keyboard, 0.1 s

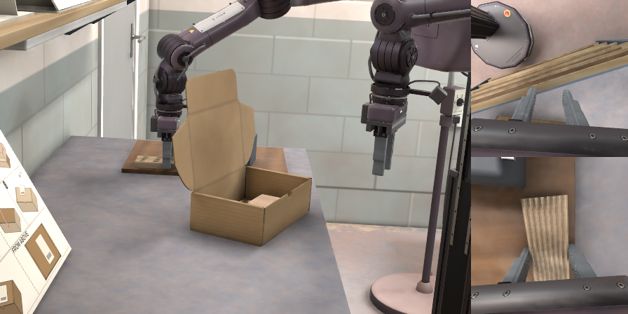R -145 525 1879, 0 100 0, -1 0 -100, 55. L 293 371 1370, 0 100 0, -43 0 -90, 40. Base. Camera 1412, 1 26 97, 100 -5 0

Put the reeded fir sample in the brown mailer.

R> r7 x6
